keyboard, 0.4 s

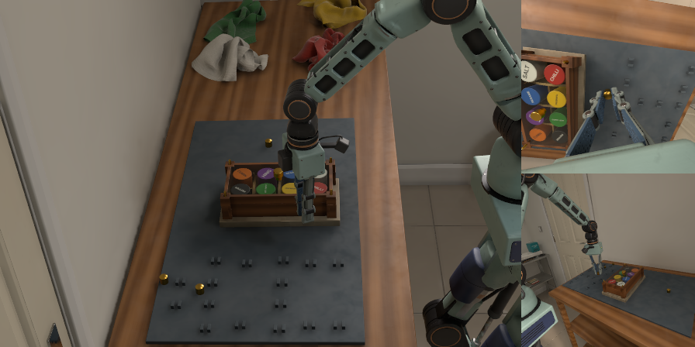R 20 1142 1366, -1 100 0, 32 0 -95, 17. Base. Camera 1261, -4 60 80, 100 7 0

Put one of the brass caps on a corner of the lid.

> d49 r20 w65 x8
